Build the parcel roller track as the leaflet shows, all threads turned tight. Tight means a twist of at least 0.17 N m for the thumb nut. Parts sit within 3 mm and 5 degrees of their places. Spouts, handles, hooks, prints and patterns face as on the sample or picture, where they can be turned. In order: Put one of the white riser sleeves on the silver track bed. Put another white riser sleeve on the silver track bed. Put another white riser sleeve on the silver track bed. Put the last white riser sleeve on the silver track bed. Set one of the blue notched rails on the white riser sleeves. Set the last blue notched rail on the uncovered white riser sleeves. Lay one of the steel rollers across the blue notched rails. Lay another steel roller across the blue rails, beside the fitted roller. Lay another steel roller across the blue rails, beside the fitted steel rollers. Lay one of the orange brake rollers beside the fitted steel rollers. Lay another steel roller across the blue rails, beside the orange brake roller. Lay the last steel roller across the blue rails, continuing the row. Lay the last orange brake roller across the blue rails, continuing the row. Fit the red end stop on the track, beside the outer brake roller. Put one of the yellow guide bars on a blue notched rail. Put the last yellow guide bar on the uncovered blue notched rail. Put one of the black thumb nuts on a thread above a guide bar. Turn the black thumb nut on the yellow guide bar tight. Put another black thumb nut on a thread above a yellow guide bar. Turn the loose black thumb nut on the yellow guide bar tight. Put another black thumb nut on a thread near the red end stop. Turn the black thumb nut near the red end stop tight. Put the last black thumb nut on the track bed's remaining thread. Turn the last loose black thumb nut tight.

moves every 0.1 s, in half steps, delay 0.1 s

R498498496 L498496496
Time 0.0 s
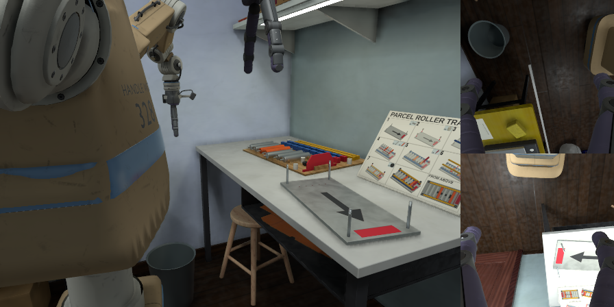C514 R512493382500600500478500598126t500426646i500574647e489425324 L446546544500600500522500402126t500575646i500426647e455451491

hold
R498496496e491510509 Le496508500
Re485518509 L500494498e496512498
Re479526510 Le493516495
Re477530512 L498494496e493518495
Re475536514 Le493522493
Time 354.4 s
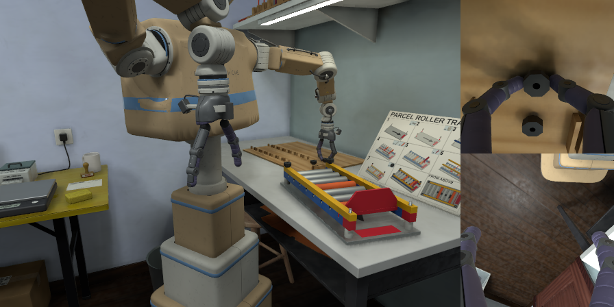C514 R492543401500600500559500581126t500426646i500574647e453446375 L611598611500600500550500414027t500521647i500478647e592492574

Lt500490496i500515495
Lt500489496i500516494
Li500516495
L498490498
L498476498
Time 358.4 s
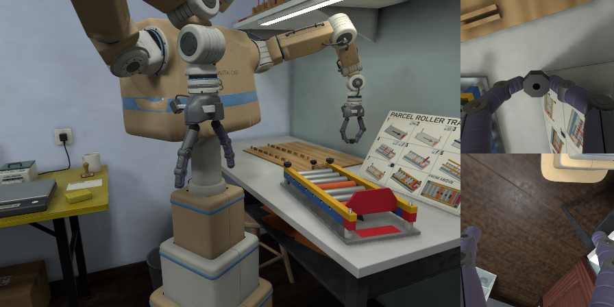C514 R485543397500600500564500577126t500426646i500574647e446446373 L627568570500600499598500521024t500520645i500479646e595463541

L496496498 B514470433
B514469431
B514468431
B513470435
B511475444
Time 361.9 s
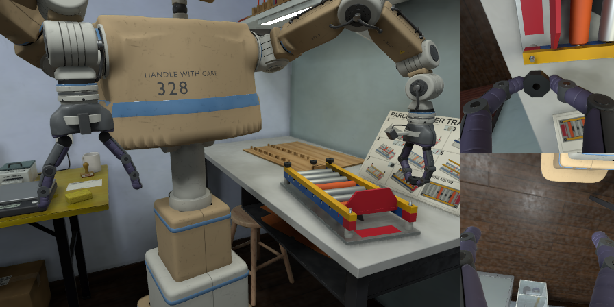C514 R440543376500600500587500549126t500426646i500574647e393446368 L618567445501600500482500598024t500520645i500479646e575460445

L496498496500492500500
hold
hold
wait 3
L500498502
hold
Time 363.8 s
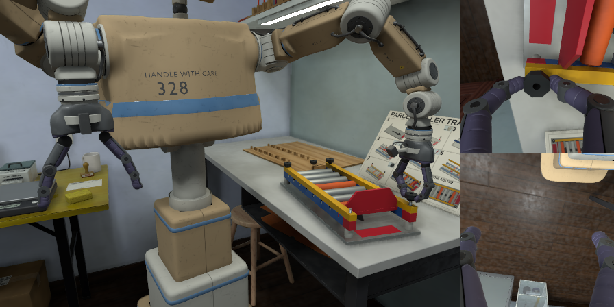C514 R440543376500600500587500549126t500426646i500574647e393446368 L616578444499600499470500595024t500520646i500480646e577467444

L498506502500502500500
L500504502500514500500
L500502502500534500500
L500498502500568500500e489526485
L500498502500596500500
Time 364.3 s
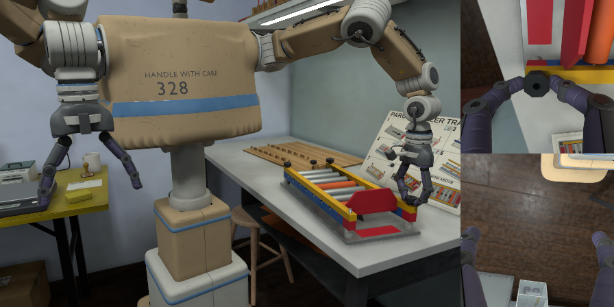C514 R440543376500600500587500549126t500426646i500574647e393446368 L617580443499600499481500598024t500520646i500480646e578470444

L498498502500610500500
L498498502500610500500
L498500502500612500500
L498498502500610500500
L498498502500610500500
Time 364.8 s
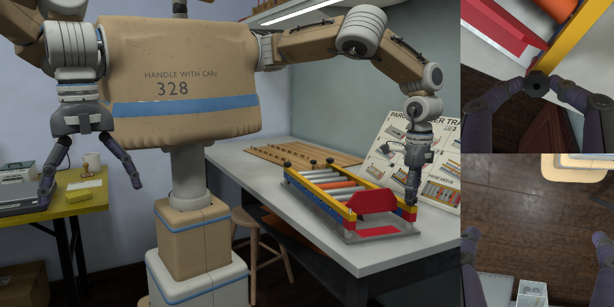C514 R440543376500600500587500549126t500426646i500574647e393446368 L617580443499600501571500571024t500520646i500480646e573477439

L498498502500610500500
L498498502500614500500
L498498502500612500500
L498498502500610500500
L498498502500610500500
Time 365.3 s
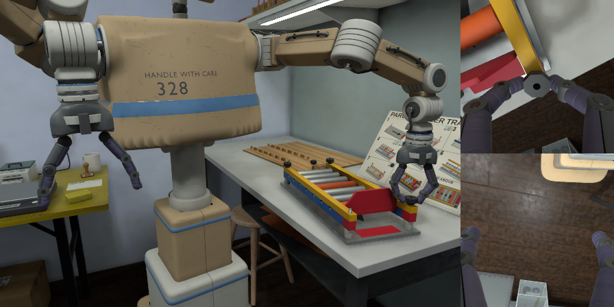C514 R440543376500600500587500549126t500426646i500574647e393446368 L617580443500600501597500475024t500520646i500480646e570484437

L498498504500612500500e496516498
L498498504500612500500e498502500
L498498504500612500500e498502500
L498498504500610500500
L498498504500612500500e502504502
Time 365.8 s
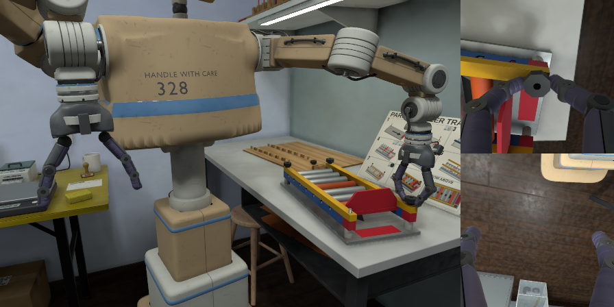C514 R440543376500600500587500549126t500426646i500574647e393446368 L617580443501600501528500404024t500520646i500480646e568487436

L498498502500612500500
L498498504500610500500e502502502
L498498504500610500500e508494503
L498498504500612500500e506496503
L500498502500612500500e502496504
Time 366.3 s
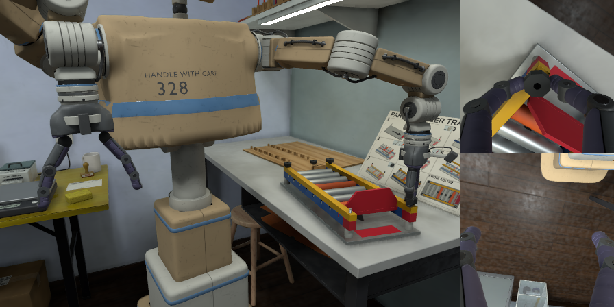C514 R440543376500600500587500549126t500426646i500574647e393446368 L617580443501600499431500427024t500520646i500480646e568488436

L500498502500610500500e502498504
L500498504500610500500e509496505
L498498504500614500500e504496504
L500498502500606498500e508488503
L500496502500580500500
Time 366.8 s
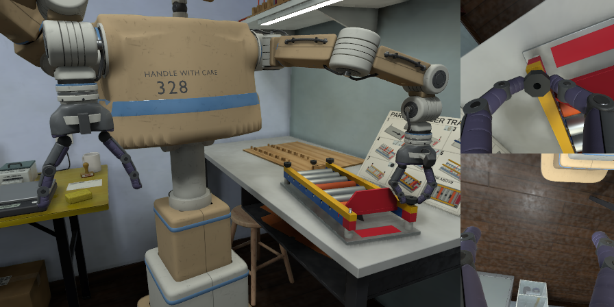C514 R440543376500600500587500549126t500426646i500574647e393446368 L617580443500600499402500522024t500520646i500480646e570487437

L498496502500548500500
L498498502500522500500
hold
hold
L500498504500496500500t500492497i500511496
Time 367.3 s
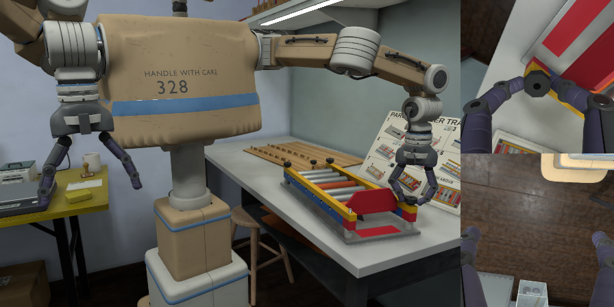C514 R440543376500600500587500549126t500426646i500574647e393445368 L617580443499600499420500560024t500520646i500480646e570487437

L500494504500490500500t500497499i500504499
L498484502500480498500t500501500i500499500
L498474502500464498500t500503500i500497500
L498476502500434500500t500503500
L498488502498406500500e508472501
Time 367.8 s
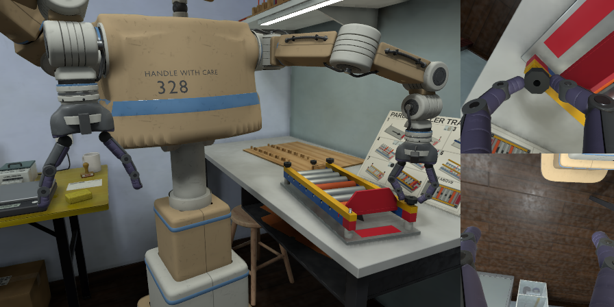C514 R440543376500600500587500549126t500426646i500574647e393445368 L617578443500600499412501547028t500522646i500478646e569484437

L498496502498396500500t500502500e508470503
L498498502500392500500
L498496500500394500500i500499501
L498498500500394500500
L498496502500394500500
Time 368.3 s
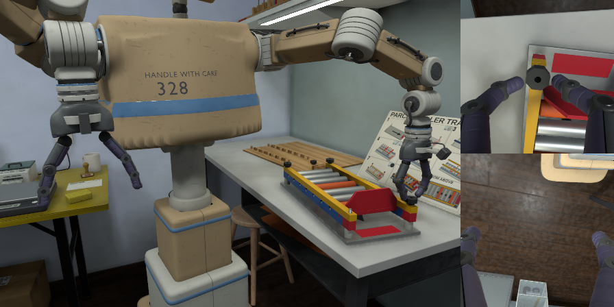C514 R440543376500600500587500549126t500426646i500574647e393446368 L617577443501600499410500456032t500525646i500476646e571477437

L498498502500392500500e511474511
L498498502500394500500
L498496502500394500500e504492504
L498496500500392500500
L500498500500394500500e502498502
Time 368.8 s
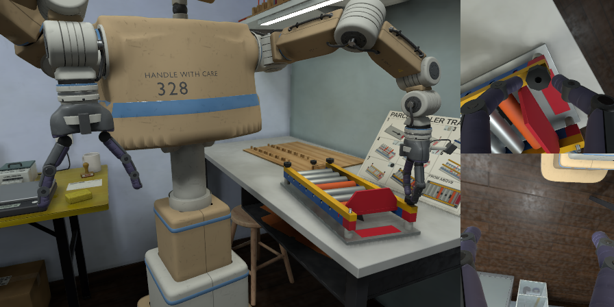C514 R440543376500600500587500549126t500426646i500574647e393446368 L617577444501600500489500401033t500525646i500475647e573472439

L500498502500394500500e500502500
L498496502500394500500e500502500
L498496502500392500500e500506498
L498498502500394500500
L498498500500392500500e502500502
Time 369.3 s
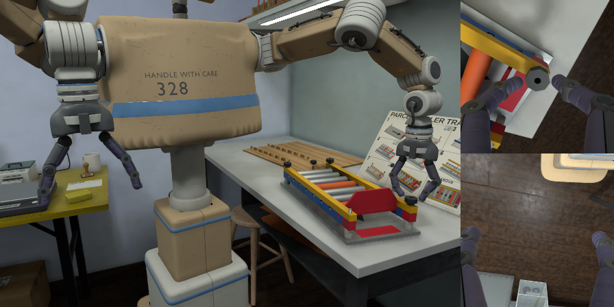C514 R440543376500600500587500549126t500426646i500574647e393446368 L617576444500600501577500436033t500525646i500475647e573472440

L498498500500392500500e500504500
L498496502500392500500e502508500
L500496502500394500500
L500498502500394500500e507498505
L498498502500394500500e502504502
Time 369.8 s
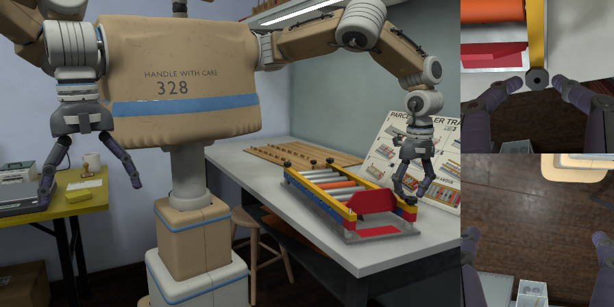C514 R440543376500600500587500549126t500426646i500574647e393446368 L617576443499600501595500531033t500525646i500475647e574472440

L498496502500394500500e502500502
L498496502500392500500e504504502
L498498504500392500500
L498500502500398500500
L498506502498420500500
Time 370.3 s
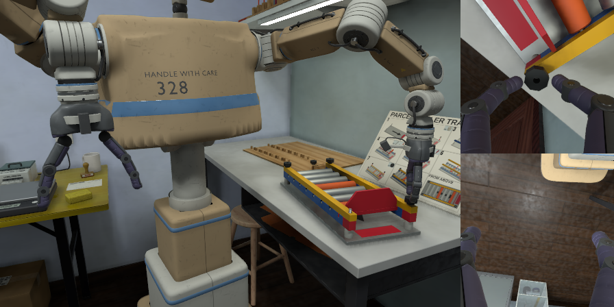C514 R440543376500600500587500549126t500426646i500574647e393446368 L617577443499600500526500596033t500525646i500475647e575471441

L498514502498452498500t500495500i500506500
L498510502500470498500
L498502500500482500500t500495500i500506500
L498498502500496500500i500500499
L500498502500514500500t500490497i500515495
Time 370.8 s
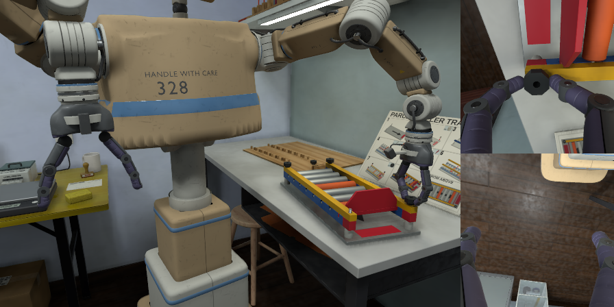C514 R440543376500600500587500549126t500426646i500574647e393446368 L617579443499600499480500598026t500521646i500478647e577470443

L500498502500552500500t500481492i500528487
L498498502500590500500t500475488i500538480
L498496502500608500500t500475488
L498496502500610500500t500475488
L498496502500610500500
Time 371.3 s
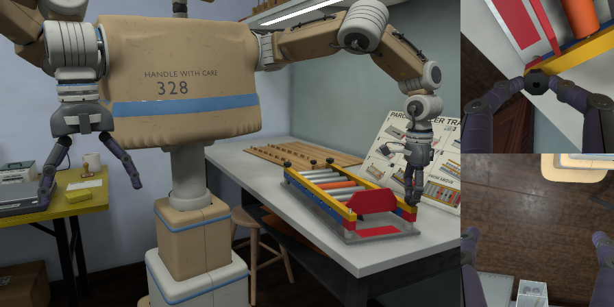C514 R440543376500600500587500549126t500426646i500574647e393446368 L617579443499600500535500594022t500519646i500480646e575474441

L498496502500608500500
L498496502500610498500
L498496502500610498500
L496496502500608500500
L498496502500610500500
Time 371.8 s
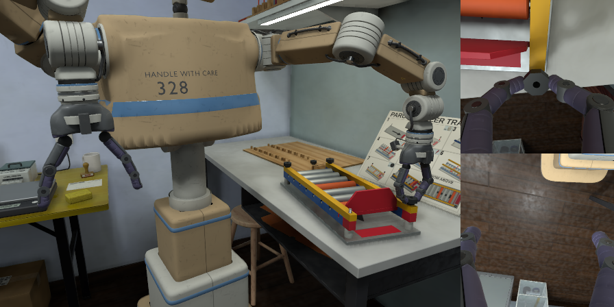C514 R440543376500600500587500549126t500426646i500574647e393446368 L617579443500600501598500519022t500519646i500480646e571481438

L498496502500608500500
L496496502500610498500
L496496504500608498500e498508496
L498496504500610500500
L498496504500608500500e504500502
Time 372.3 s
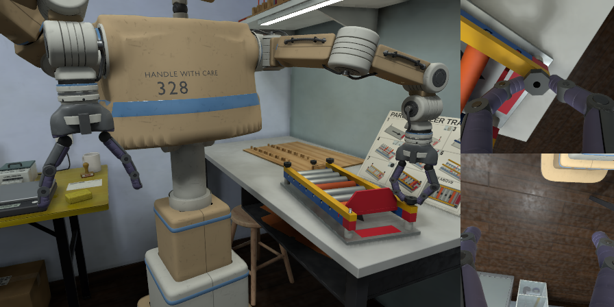C514 R440543376500600500587500549126t500426646i500574647e393446368 L617579443501600501567500426022t500519646i500480646e568486436

L498496504500608500500e502496502
L498494504500610498500e502496500
L498494504500610498500e502496500
L498496504500608500500e506498503
L500494504500608500500e504500504
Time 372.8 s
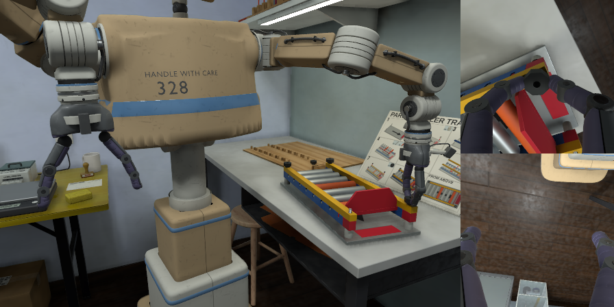C514 R440543376500600500587500549126t500426646i500574647e393446368 L617579443501600500472500404022t500519646i500480646e568486436

L500494504500610500500e504498504
L500494504500610500500e502498504
L500494504500608500500e509494505
L500494504500610500500e504498504
L500494504500612498500e504496502
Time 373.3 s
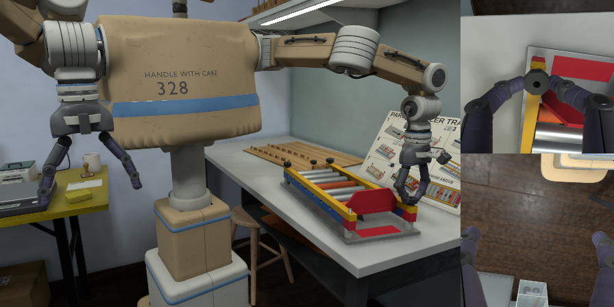C514 R440543376500600500587500549126t500426646i500574647e393446368 L616579443500600499404500472022t500519646i500480646e569486436

L500494502500610498500e506496501
L500494502500610500500e509496505
L500494502500600500500
L500494502500564500500
hold
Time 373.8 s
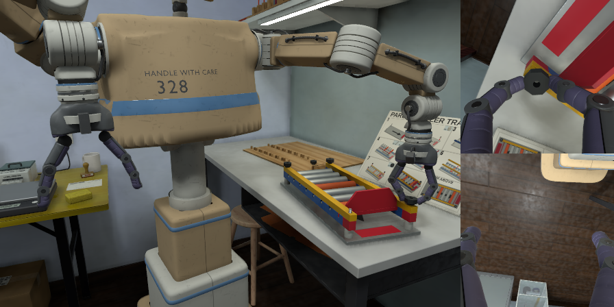C514 R440543376500600500587500549126t500426646i500574647e393445368 L617579443500600499425500567022t500519646i500480646e570486437

hold
L500494502500500500500
hold
Lt500481491i500529487
L498494502500496500500t500493498i500510497
L498492502500490500500t500501500i500499500
L498486502500480500500t500503500i500497500
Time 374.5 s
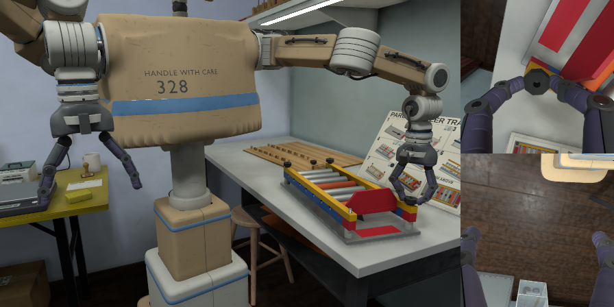C514 R440543376500600500587500549126t500426646i500574647e393445368 L617579443499600499432500573023t500520646i500480646e570487437

L498480502500464500500t500503500i500496500
L498484502500434500500
L498494500500408500500t500502500
L498498502500396500500e506476503
L498498502498392500500
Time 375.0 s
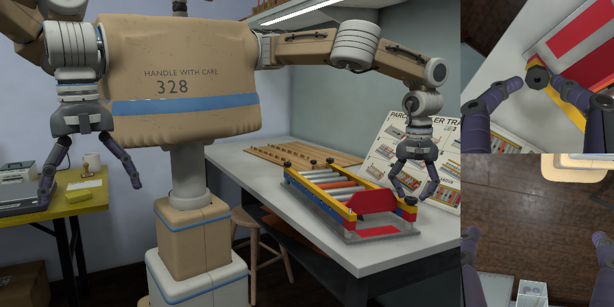C514 R440543376500600500587500549126t500426646i500574647e393445368 L617577443500600499406500533031t500524646i500476647e570483437

L498496502500392500500t500501500
L498496502500392500500
L498498502500394500500e507476505
L498498502500392500500
L498496502500394500500
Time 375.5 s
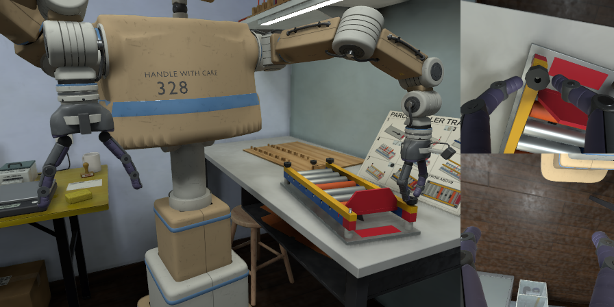C514 R440543376500600500587500549126t500426646i500574647e393446368 L617577443501600499422500438033t500525646i500475647e572476438

L498496502500394500500
L498498500500394500500
L498498502500392500500e500498500
L500496502500392500500
L498496500500394500500e500502500
